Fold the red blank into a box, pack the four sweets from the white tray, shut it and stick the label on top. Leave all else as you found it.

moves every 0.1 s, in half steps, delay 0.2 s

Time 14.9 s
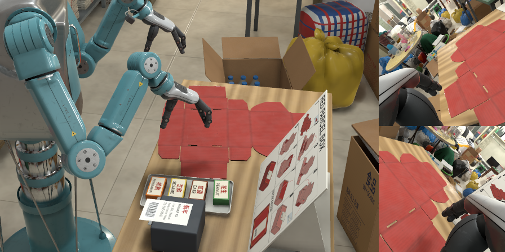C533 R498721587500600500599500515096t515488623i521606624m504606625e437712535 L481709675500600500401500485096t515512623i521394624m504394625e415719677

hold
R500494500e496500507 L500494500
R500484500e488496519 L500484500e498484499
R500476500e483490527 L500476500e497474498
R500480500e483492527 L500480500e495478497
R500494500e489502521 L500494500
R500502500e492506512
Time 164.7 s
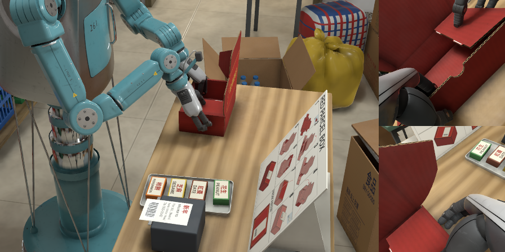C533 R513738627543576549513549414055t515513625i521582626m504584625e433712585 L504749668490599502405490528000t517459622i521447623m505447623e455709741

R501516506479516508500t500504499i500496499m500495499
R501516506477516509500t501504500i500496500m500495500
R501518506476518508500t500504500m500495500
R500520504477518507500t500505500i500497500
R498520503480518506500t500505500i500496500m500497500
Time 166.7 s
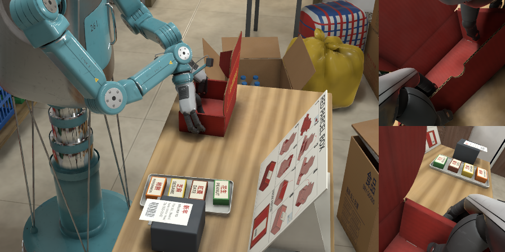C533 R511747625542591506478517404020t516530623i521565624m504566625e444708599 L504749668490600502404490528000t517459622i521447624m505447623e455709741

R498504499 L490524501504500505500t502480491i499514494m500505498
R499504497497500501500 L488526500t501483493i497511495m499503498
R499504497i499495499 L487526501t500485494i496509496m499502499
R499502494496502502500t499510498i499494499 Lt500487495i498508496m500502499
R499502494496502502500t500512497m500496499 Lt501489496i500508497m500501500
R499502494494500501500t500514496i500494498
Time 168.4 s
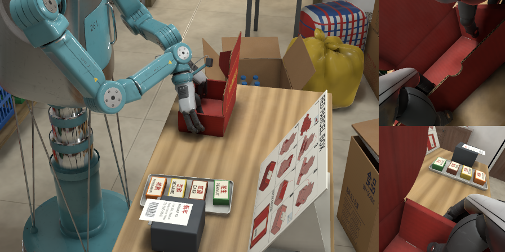C533 R510747625541591503478513403018t516530624i521563624m504564625e443708601 L503750668489599503405489528000t516459622i521446624m504445623e455709740

Rt503533485i499481492m501489495
hold
Rt503534484i500480492m500488495
R502498497i501479492m500488495
Rt504531485i500477490m500486494
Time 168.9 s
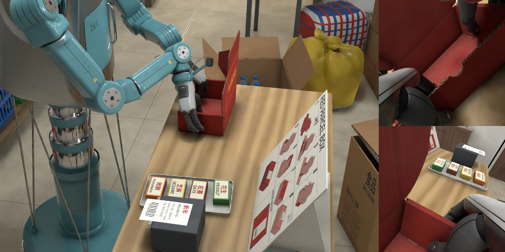C533 R510747624541591503478513403005t516541620i520559624m504561624e442708602 L503750668489599503405489528000t516459622i521446624m504445623e455710740

Ri499478490m500486494
R503496499e494502506
Rt502530484i492481491m501488495
hold
R499498502
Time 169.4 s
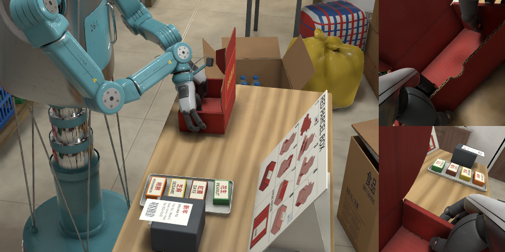C533 R511746624541591503478513403004t517539622i524557624m503559624e442709602 L503750668489599503404489527000t516459623i521446624m504446623e455710740

R499498502t504527486
R500498500t504529485i498478490e496504507
R500498500e495504508
R500496500e496502507
hold
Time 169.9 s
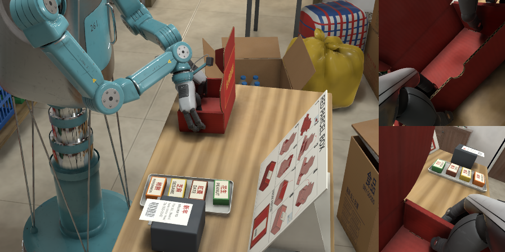C533 R510746624541591502478513403004t516539622i523557624m505559624e441709603 L503750668489599503404489527000t516460623i521446624m504446623e455710740

R502498501
Rt504530484i496479489m500487493
hold
Rt504526487i497480490m500488494
Rt502513495i499491496m501494497
R500500500502500501500t501500500i502500500m501500500
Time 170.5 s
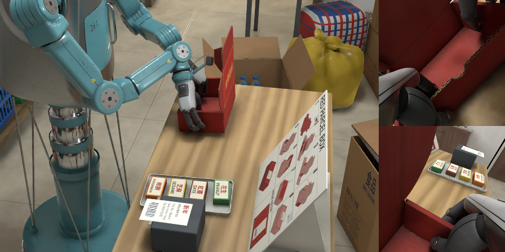C533 R511745624541591502478513403004t515539622i520557624m503559624e441709604 L503750668489599503404489527000t516460623i521446624m504446623e455710740

Rt502499500i503501500m501501500
Rt501498500i502501500m500502500
R502500501t501498500i501501500m500502500
Rt501497500i502503500m500503500
Rt500492501i500507500m500505500
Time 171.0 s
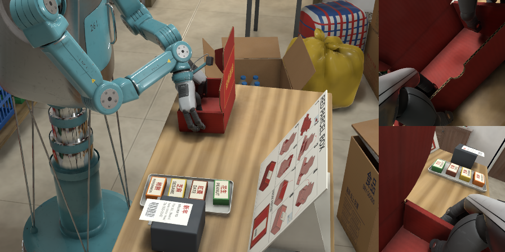C533 R511745624541591503478513403010t516536622i523560625m504562625e441709604 L503750668489599503404489527000t516460623i521446624m504446623e455710740

Rt499492501i499507500
Rt499494502i498504501
Rt499497501
hold
hold
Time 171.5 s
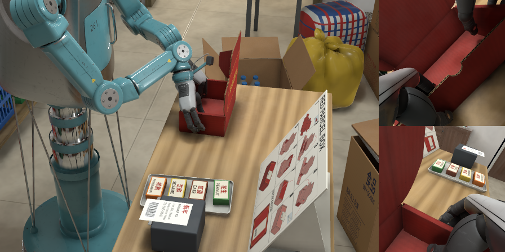C533 R511745624541591503478513403025t515527624i522567625m504567625e441709604 L504750668489599503405489528000t516459622i521446624m504446623e455710740

R500500500t500499500
hold
hold
R498498499
hold
R500500500
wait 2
R500478500495488492500e486508496
R500448500486470484500e479512477
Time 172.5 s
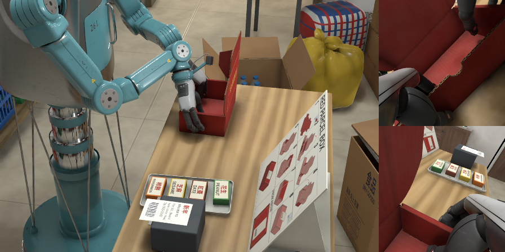C533 R510745624541591503478513403026t515526624i522567625m504567625e441709604 L504750668489599503405489528000t516459622i521446624m504446623e455710740

R497436501483458482500
R497444501483454486500i500499500
R498462499483452496500t500502500i500498500
R498480499483452508500t501513497i499492498m500496499
R500490500484452514500t500502500i500498500m500498500e511488450
